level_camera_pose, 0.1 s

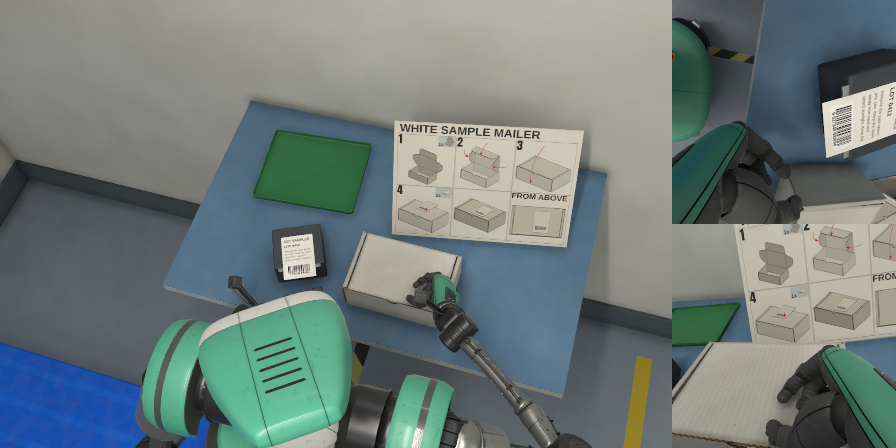R 19 1620 788, -61 72 32, 46 0 89, 9, tips 15 29 124, 15 64 125, 7 43 74, -10 40 66, -21 39 60. L -203 1620 789, 78 22 58, 27 -96 1, 9, tips 15 -30 124, 15 -65 126, 7 -43 74, -10 -40 66, -21 -39 59. Base. Camera 1716, -8 85 51, 100 10 0
R505905447439572532546500589009t500500500i500500500m500500500r500500500l500500500 L449905447578522558527404501009t500500500i500500500m500500500r500500500l500500500 B500500500

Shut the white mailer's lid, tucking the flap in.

R505906447439573531546501589009i499499500r500500499 L445906448575520563516402512009i500500499
